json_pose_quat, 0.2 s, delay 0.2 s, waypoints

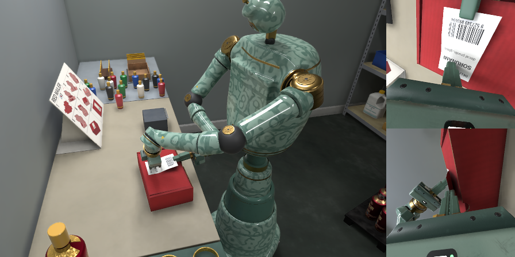R 427 -1 97, 98 -8 -16, -16 3 -99, 0. L 530 -14 93, -3 -41 -91, 7 91 -42, 0. Base. Camera 731 879 875, -33 -76 -56, -92 39 1
{"right": {"position": [0.427, -0.001, 0.097], "rotation": [0.444, -0.513, 0.562, -0.473], "gripper": 0.000}, "left": {"position": [0.530, -0.014, 0.093], "rotation": [0.007, -0.037, -0.976, 0.212], "gripper": 0.000}, "base": [0.000, 0.000, 0.000]}

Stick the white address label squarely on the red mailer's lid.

{"right": {"position": [0.428, -0.001, 0.099], "rotation": [0.443, -0.511, 0.564, -0.473], "gripper": 0.015}, "left": {"position": [0.530, -0.014, 0.089], "rotation": [0.008, -0.037, -0.975, 0.218]}}
